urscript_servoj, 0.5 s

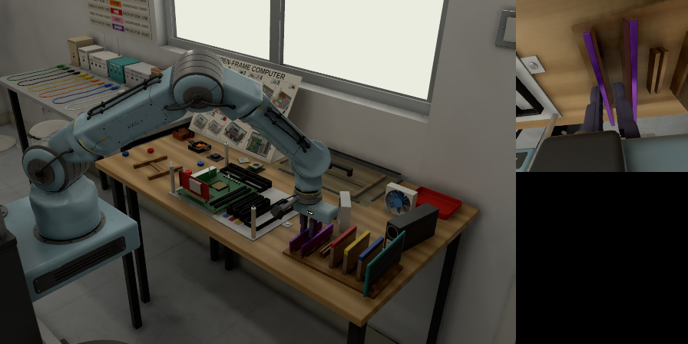R joints 62 54 26 89 -45 51 -38, 461 -414 43, 0 0 -100, 4 -100 0, 14. Torso joints 475. Base. Camera -375 -1028 742, 65 60 -46, 68 -73 0
servoj([1.0794, 0.9444, 0.4546, 1.5596, -0.7792, 0.8888, -0.6660])
rq_move(206)
set_torso([0.475])
set_base([0.000, 0.000, 0.0000])

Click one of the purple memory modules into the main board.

rq_move(255)
